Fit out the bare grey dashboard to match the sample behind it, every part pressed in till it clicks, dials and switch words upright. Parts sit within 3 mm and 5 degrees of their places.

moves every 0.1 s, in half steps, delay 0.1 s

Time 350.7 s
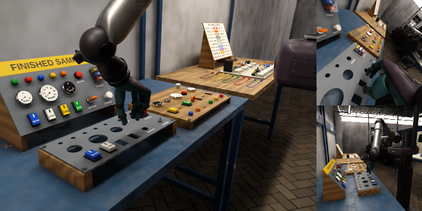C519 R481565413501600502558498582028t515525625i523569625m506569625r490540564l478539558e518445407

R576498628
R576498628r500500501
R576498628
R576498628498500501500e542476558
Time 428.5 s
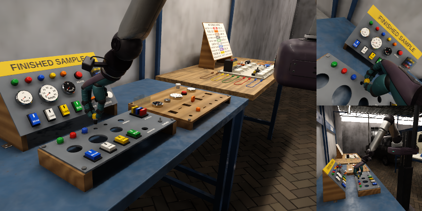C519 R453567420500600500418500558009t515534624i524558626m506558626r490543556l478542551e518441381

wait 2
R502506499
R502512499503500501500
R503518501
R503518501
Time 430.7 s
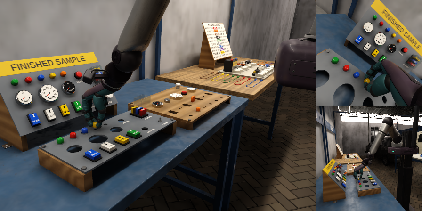C519 R453574420500600501418499558009t515534624i524558626m506558626r490543556l478542551e515446382

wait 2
R503500501t500505499i500497499m500497499
Rt499500500i500499500m500499500
Rt500498500i500502500m500502500
R503496501t500496500i500505500m500504500
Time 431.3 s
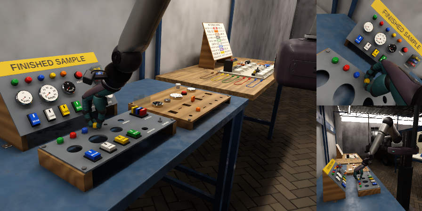C519 R453575420500600501418499558010t515533624i524558626m506559626r490543556l478542551e515447383

R503488501t500493499i500510499m500510499r500499502l500499501
R503478501t500494500m500508499r500498506l500500503
R501470502t500498500i500504500m500504499r500498506l500499503
R497470503r500497504l501498506
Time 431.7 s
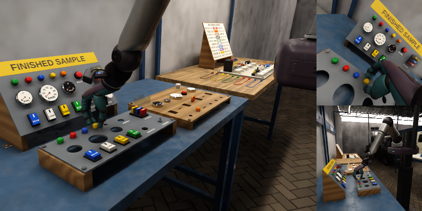C519 R453573421499600501418499558026t514526624i524567625m506568625r490541559l478541553e516445382

R488478512497500499500r500500504
R480486518
R479494521r500501503l500500502
R485500516r500500502
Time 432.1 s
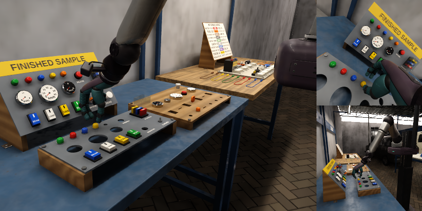C519 R452570422500600501418500558025t515527624i524567625m506567625r490540564l478539558e516444382

R493506510
R497510503
R501516502
R503520501
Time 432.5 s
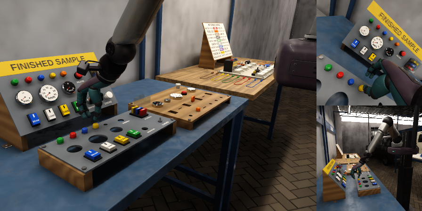C519 R449571424500600500418500558025t515527624i524567625m506567625r490540566l478539559e515446383

R503522501
R504524500
hold
R504522500t501501501
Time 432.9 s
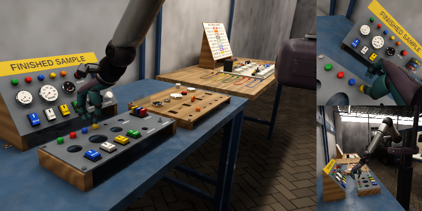C519 R449572424500600500418500558026t514526624i524567625m506567625r490540566l478539559e515447383

hold
hold
R506508499
R507492501t502502500
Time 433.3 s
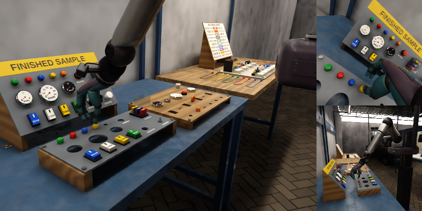C519 R449572424500600499418500558026t514526624i524567625m506567625r490540566l478539559e515448383

R511478504
R519466509
R547458527
R579462543t499499500
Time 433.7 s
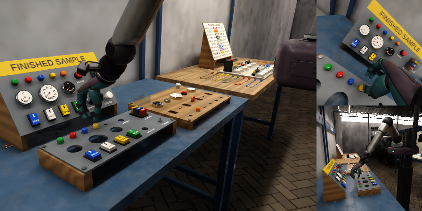C519 R450569424500600500418500558024t516528624i524567625m506567625r490540566l478539559e517443385

R605472562e543428630
R620482571
R628490574
R632494572
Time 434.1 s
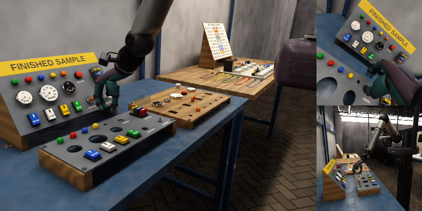C519 R466565434500600500419500558025t515527624i524567625m506567625r490540566l478539559e524433405

R633496571
R632496574
R633498576
R633498576
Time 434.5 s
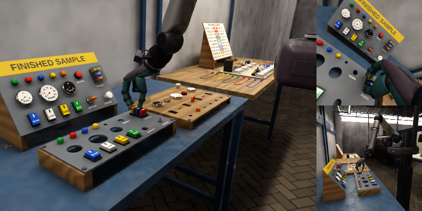C519 R486565445500600501418500558025t515527624i524567625m506567625r490540566l478539559e535428425

R635500575
R635500575
R633500576
R633500576
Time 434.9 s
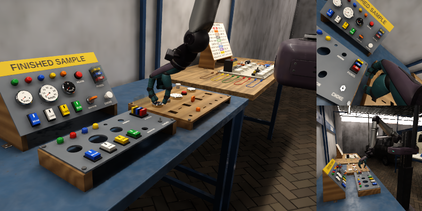C519 R504565455500600501418500558025t515527624i524567625m506567625r490540566l478539559e545427437

R633502576
R635508575
R627526572
R615544564e605544577
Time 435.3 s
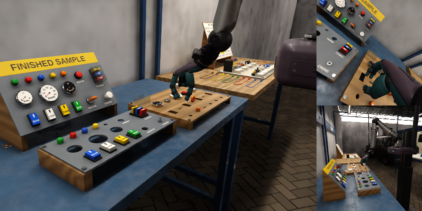C519 R524565467500600500418500558025t515527624i524567625m506567625r490540566l478539559e563427450

R582562546
R550568528
R525560511
R510542502
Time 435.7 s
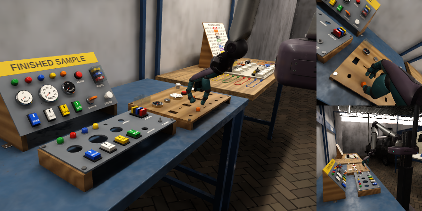C519 R539573475500600500418500558025t515527624i524567625m506567625r490540566l478539559e575435461

R504522498
hold
hold
hold
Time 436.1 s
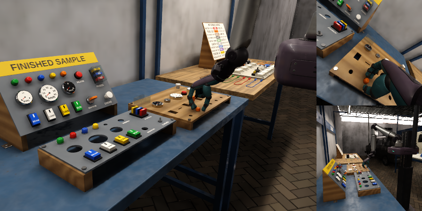C519 R540579476500600500418500558025t515527624i524567625m506567625r490540566l478539559e575440464

hold
hold
R501500497
R500500496
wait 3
